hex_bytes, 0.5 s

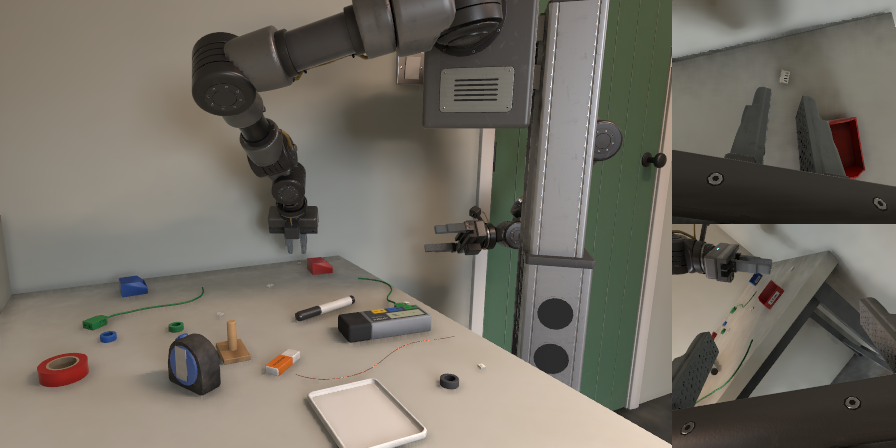R 255 288 1227, -100 4 -8, -5 60 80, 110. L -95 290 1147, 3 83 55, 100 0 -4, 21. Base. Camera 342, 0 20 98, 100 0 0

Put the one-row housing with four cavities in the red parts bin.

80280C7FC800800800000853805879800800800CE27FB8007FF
